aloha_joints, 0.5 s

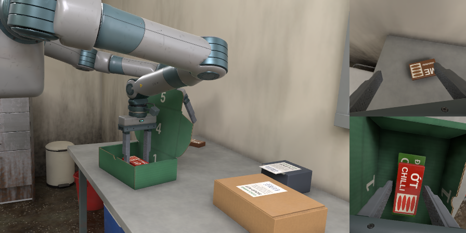R joints 80 15 -111 109 -108 71 9, 470 -4 44, 0 0 -100, -100 0 0, 68. L joints 73 27 -84 70 45 -64 63, 865 225 128, 57 10 -82, 17 -98 0, 115. Torso joints 790. Base. Camera -157 -1009 434, 61 77 -19, 79 -61 4
[1.272, 0.469, -1.466, 1.228, 0.786, -1.118, 1.093, 0.90, 1.398, 0.267, -1.935, 1.910, -1.879, 1.247, 0.157, 0.53, 0.790, 0.000, 0.000, 0.000]

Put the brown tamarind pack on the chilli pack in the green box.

[1.222, 0.256, -1.458, 0.901, 0.717, -1.035, 1.116, 0.90, 1.398, 0.267, -1.935, 1.912, -1.880, 1.247, 0.159, 0.53, 0.790, 0.000, 0.000, 0.000]
